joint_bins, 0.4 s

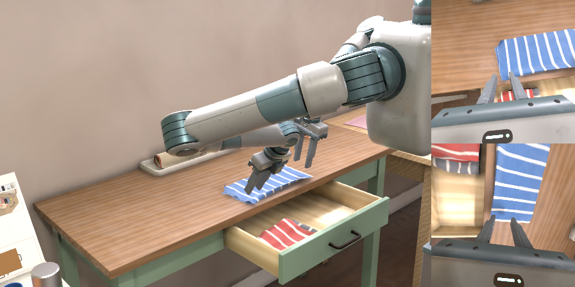R joints 91 27 -122 117 62 -63 11, 534 -118 922, 20 0 -98, 98 -3 20, 44. L joints 68 40 -108 135 23 -88 104, 495 160 922, 53 -1 -85, -1 -100 1, 35. Torso joints 840. Base. Camera -589 1182 1622, 73 -59 -34, -64 -77 -4

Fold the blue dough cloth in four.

137 145 135 129 146 124 145 112 145 123 139 120 175 135 118 85 129 128 128 128
